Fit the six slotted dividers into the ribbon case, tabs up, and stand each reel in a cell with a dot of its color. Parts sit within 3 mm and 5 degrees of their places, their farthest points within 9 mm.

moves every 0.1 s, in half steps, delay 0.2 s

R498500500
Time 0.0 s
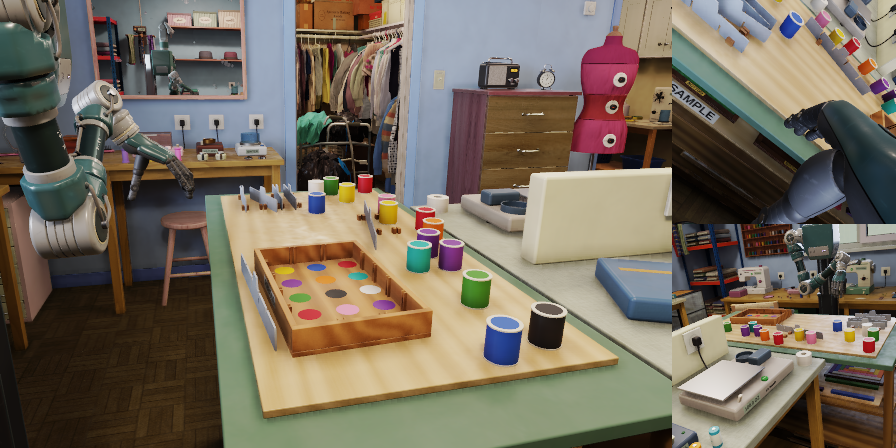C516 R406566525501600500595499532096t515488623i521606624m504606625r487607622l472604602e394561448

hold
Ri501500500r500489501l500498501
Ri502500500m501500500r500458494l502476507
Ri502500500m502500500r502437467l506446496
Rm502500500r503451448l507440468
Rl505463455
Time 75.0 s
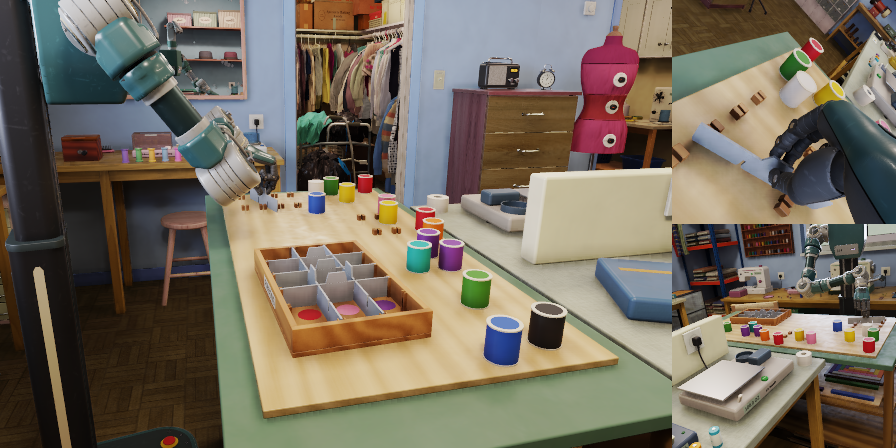C516 R454577590511599507585487551003t515538624i524557625m507555625r490540566l479539559e449548495

R498444500500498500500m500501499
R499416492500492500500t501507498i500499499m500497498r500500499
R506402475500486500500t501512497i499498498m500494498r500500497l500500498e540470493
R515414446500480500500t501514495i499497497m499493497e550468456
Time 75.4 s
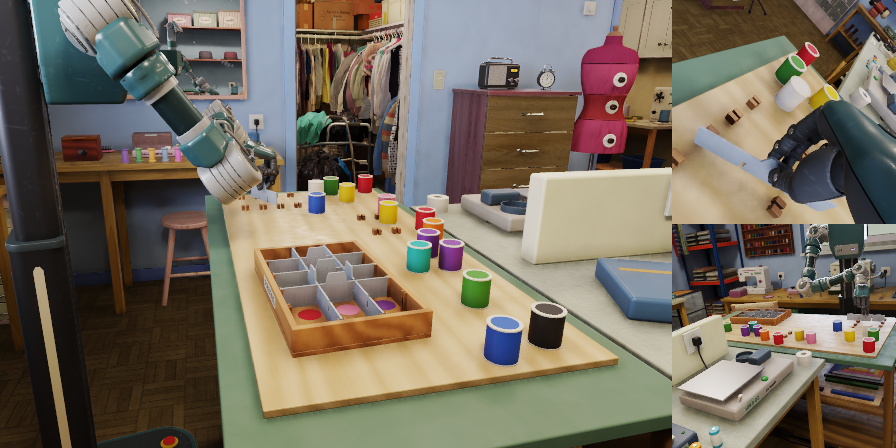C516 R454572590511599507585487552002t515537625i524554626m506554626r490540566l479539559e450548496

R526436419500478500500t501512496i499495497m499493497r500500497l501500497e547472417
R530462400500476500500r500500497e536474384
R531480392500476500500l501501498e526470362
R531494390500478500500r500500497l500500498e514462348
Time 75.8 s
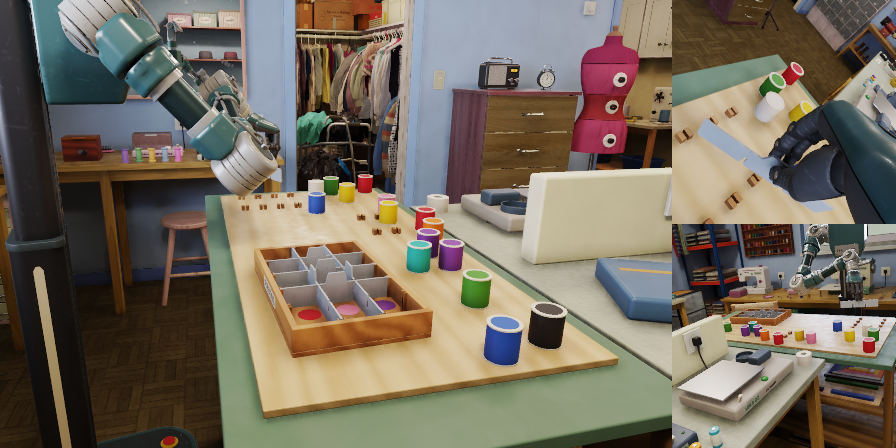C516 R457555580510599509577487562000t515540624i524555625m506553625r490540563l479539557e458542487

R533498392500478500500
R533500394500478500500i498495499r500500497l500500498
R533502392500478500500
R533502392500478500500r499501498l500501498
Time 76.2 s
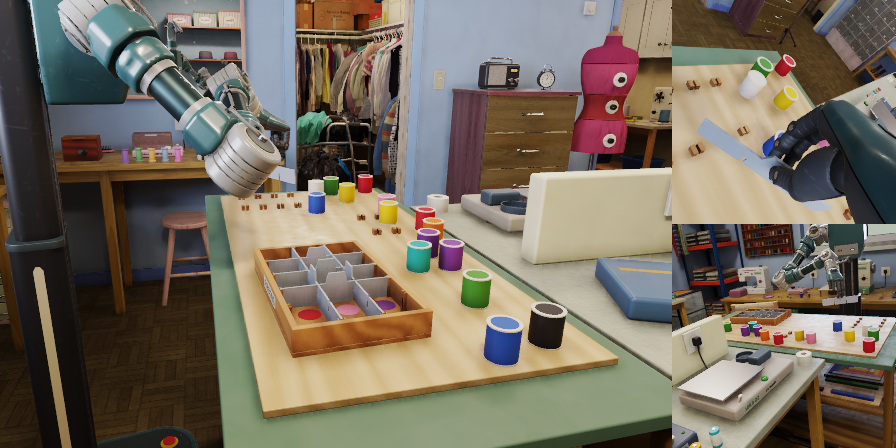C516 R464552557509599511566486574000t515540624i524554624m506553625r491540560l479539555e461534457

R533500390500476500500
R533500392500476502500
R533500392500478502500r500501499l500501499
R533500392500478500500
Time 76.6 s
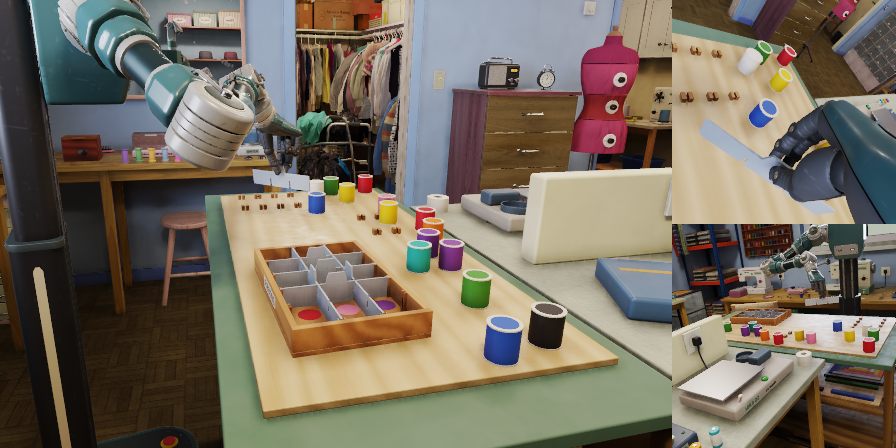C516 R471552534507599512552486584000t515540624i523555625m506553625r490541558l479540552e455515425

R533500394500478500500
R531498402500480500500t500511496r500501499l500501499
R528498409500482500500
R525500413500482500500
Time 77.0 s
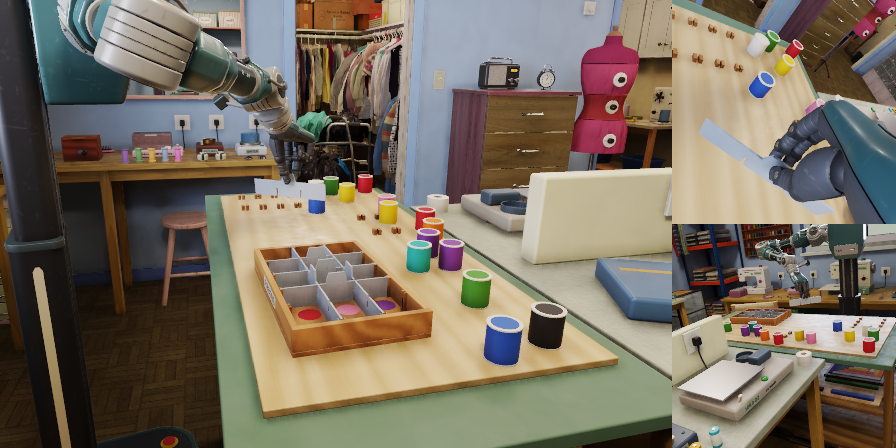C516 R478552511505599512538487592000t515540624i523555625m506553625r490542557l478541552e443489408

R525500413500480500500
R528498411502480500500
R529498405502478500500
R530498400502476500500
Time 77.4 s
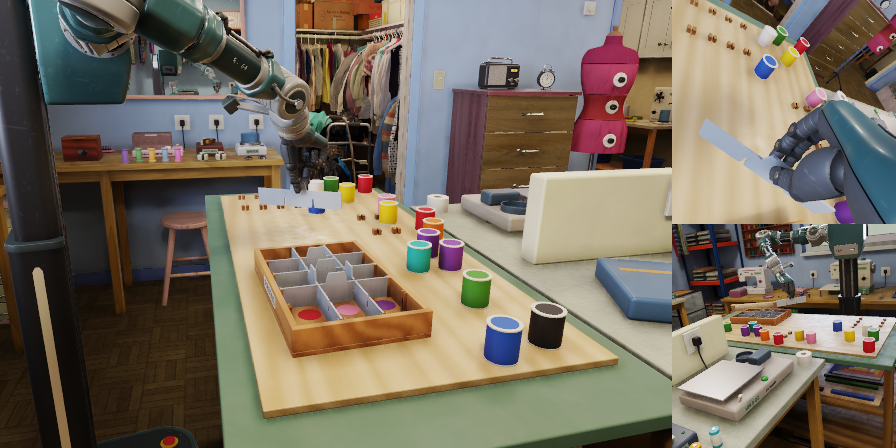C516 R484552492503599512526487596000t515540624i523554625m506553625r490542556l478542551e435474403

R530498396502476498500
R533498394500476498500
R533498394500476500500
R533498394500476500500
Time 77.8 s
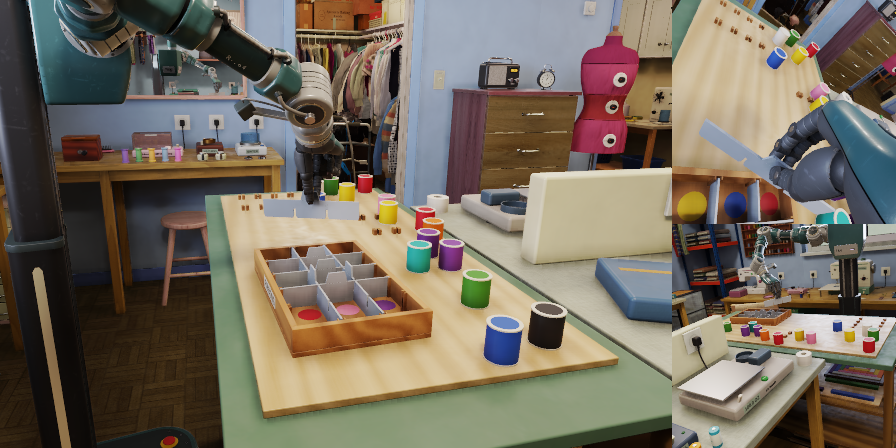C516 R491552470501599514510486598000t515540624i523554625m506553625r490542556l478542551e431470402

R533500394498476500500i500496498m499492496r500501500
R533502394498476500500
R533504394498476500500
R532512396498476500500
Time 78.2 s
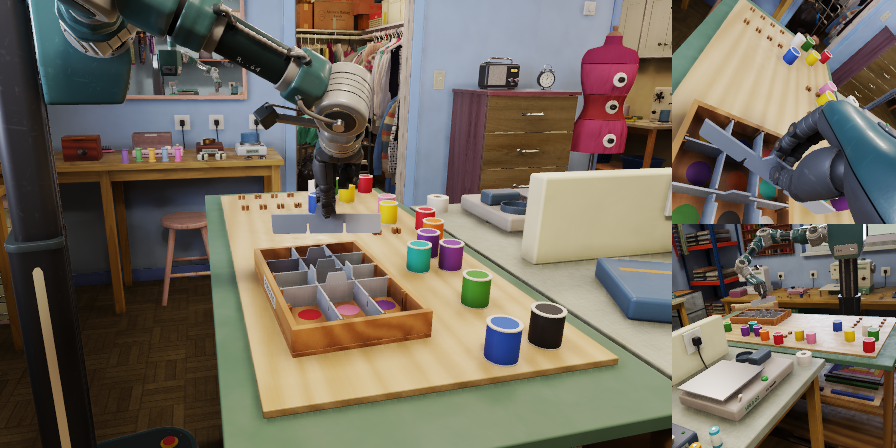C516 R498552447499599514494486599000t515540624i523554625m506552625r490543556l478542551e432473402

R528522409498480500500
R521532428498482500500
R509534457498486500500
R501530482498490502500
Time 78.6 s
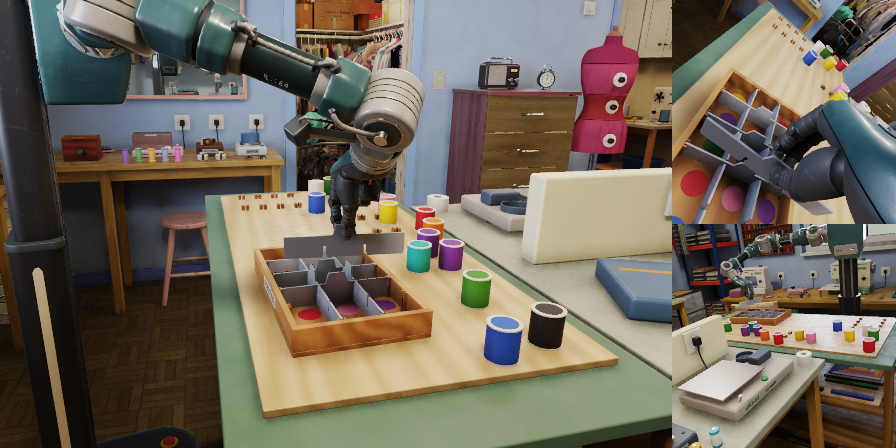C516 R505554426498599514478486596000t515540624i524555625m505552625r490543556l478542551e440483406

R496518497
hold
hold
hold
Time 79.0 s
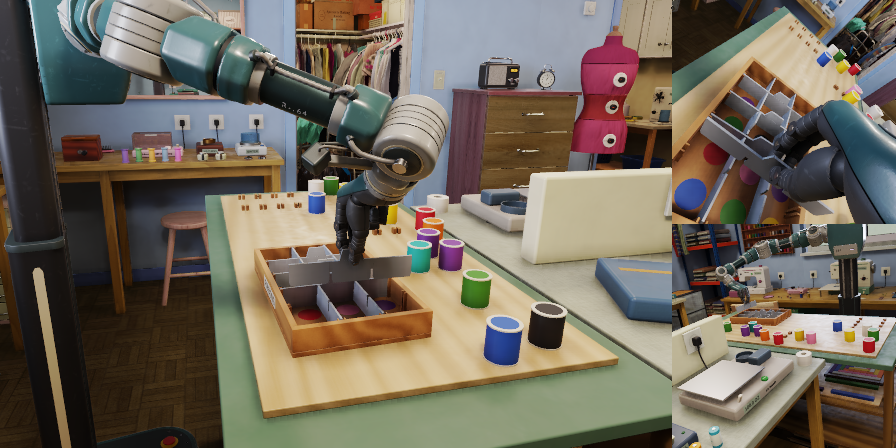C516 R507560419496599513471486595000t515540624i524555625m505552625r490543556l478542551e446490409

R498498502
R498500502498498500500
R495510503490486500500
R493520505484478499500
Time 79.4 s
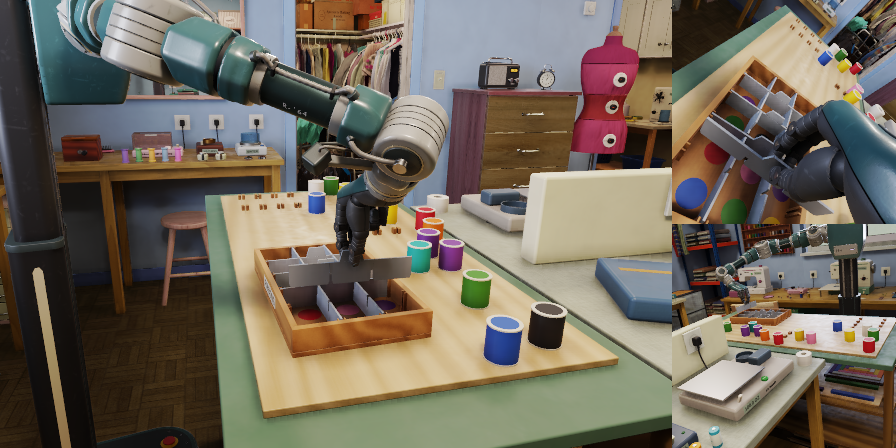C516 R507561419496599513471487595000t515540624i524555625m505552625r490543556l478542551e446490409

R493520505488484500500
R496514501
R496510499
R496510501
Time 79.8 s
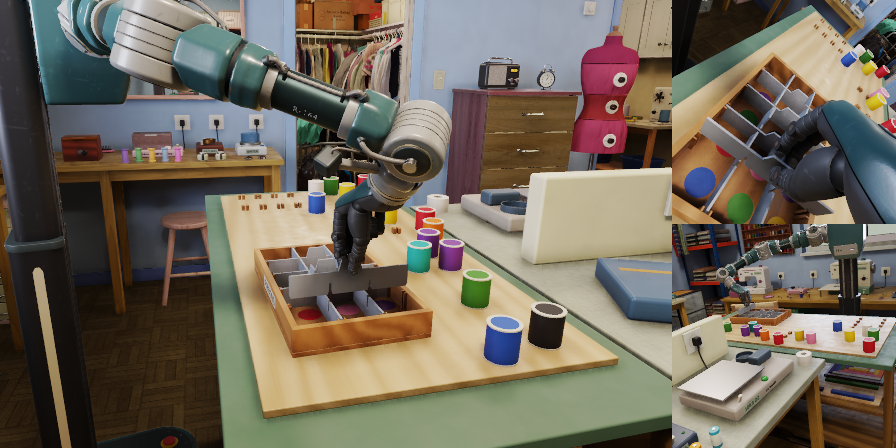C516 R507564419495600504461494592000t515540624i524555625m505552625r490543556l478542551e447492411

R495510503t499512496i499497499
R495512503
R496514501
R496514501500498500500
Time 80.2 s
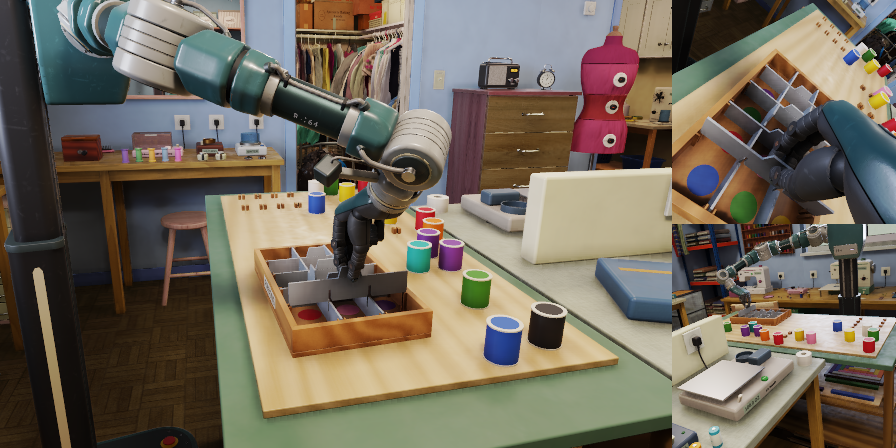C516 R506567419495600504461494592000t515540624i524555625m505552625r490543556l478542551e448493411

R498512502
hold
hold
R499502504
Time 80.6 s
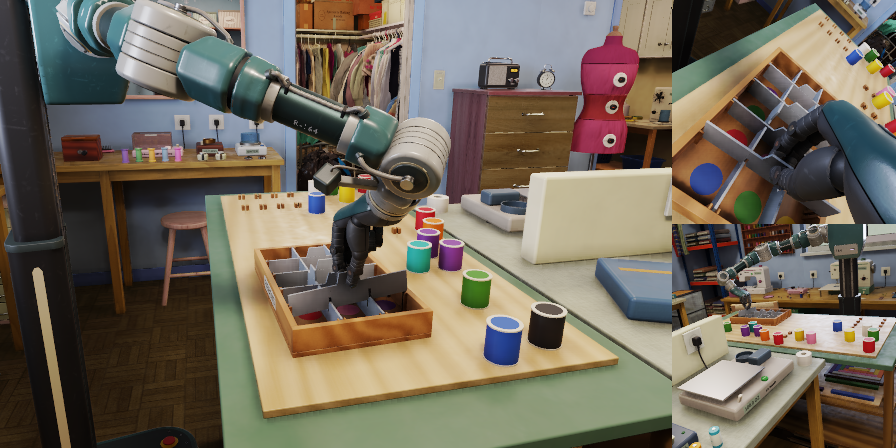C516 R506569419494600505460494592000t515541624i524555625m505552625r490543556l478542551e449494412

R499492504
R498480502
R498468502
R496464501
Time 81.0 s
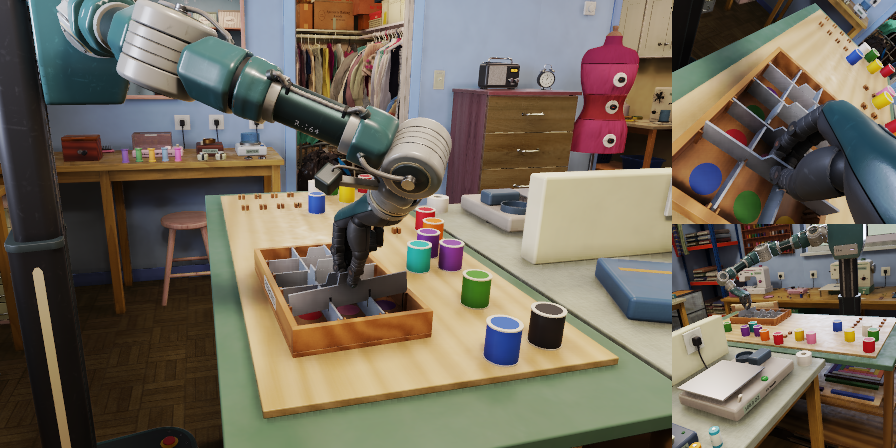C516 R506568419494600504460494591000t515540624i524555625m505552625r490543556l478542551e449494412

R495468503
R496480501
R496490501
hold
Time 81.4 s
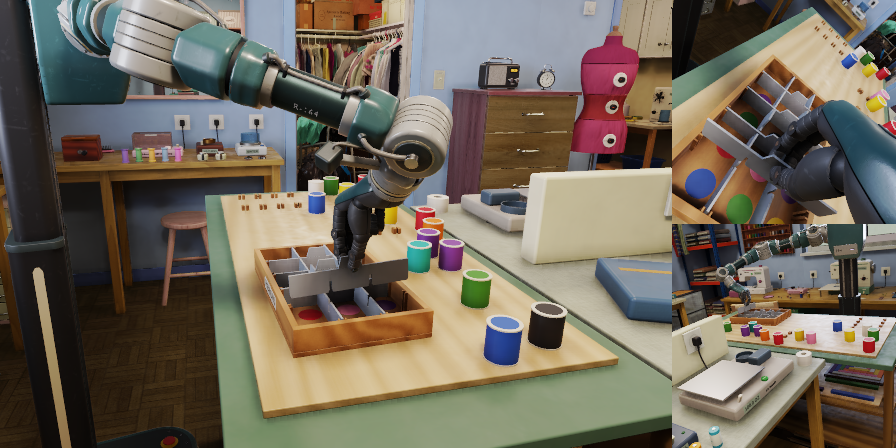C516 R506562419494600504460494592000t515540624i524555625m505552625r490543556l478542551e447491411

hold
hold
hold
R495498503
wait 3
